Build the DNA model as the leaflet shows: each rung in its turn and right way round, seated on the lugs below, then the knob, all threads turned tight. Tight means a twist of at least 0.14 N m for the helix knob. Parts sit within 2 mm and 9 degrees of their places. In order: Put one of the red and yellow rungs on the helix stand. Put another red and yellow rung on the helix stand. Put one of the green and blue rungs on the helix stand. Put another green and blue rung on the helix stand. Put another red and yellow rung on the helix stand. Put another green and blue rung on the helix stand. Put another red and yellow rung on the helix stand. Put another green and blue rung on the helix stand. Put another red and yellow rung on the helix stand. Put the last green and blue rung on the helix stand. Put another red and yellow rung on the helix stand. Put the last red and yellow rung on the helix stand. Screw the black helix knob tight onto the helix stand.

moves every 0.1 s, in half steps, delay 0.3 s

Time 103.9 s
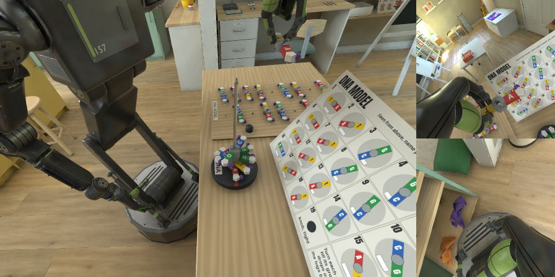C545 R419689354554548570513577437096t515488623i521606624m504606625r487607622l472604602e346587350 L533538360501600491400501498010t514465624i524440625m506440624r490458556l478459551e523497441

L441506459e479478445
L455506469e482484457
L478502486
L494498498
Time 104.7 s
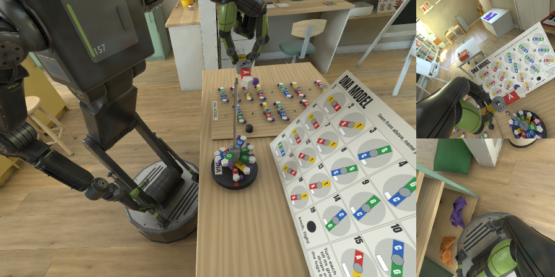C545 R419689354554547570513577437096t515488623i521606624m504606625r487607622l472604602e346587350 L513540346500600492400499499010t514465624i524440625m506440624r490458556l478459551e517490421

L500500503
L502500504
hold
hold
hold
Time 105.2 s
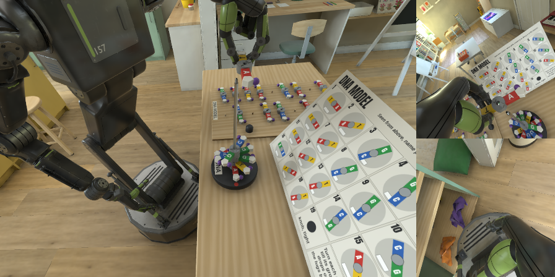C545 R419689354554547570513577437096t515488623i521606624m504606625r487607622l472604602e346587350 L514540346499600491400499499010t514465624i524440625m506440624r490458556l478459551e517490421

L496500502498500499500
L492500501498498499500
L490502499498498499500
L490502499496498499500
L490504499496498499500
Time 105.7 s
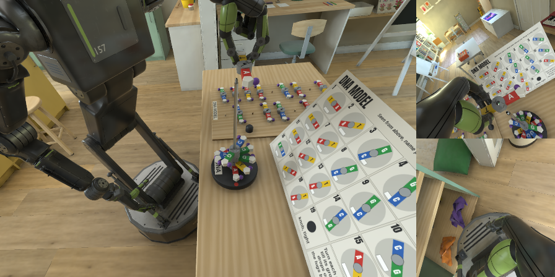C545 R419689354554547570513577437096t515488623i521606624m504606625r487607622l472604602e346587350 L513541346500600491400500499010t514465624i524440625m506440624r490458556l478459551e517490421

L490504499
L490504499498498499500
L492506501
L493508502
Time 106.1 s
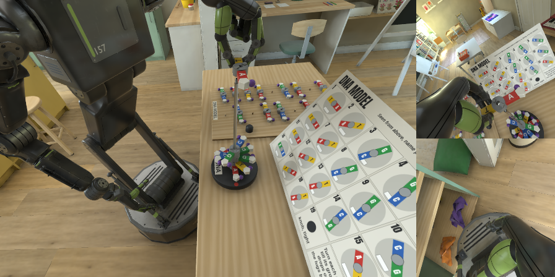C545 R419689354554547570513577437096t515488623i521606624m504606625r487607622l472604602e346587350 L511542345501599489400501497010t514465624i524440625m506440624r490458556l478459551e517490420

L496508502
L499508502
L500508503
L500508503
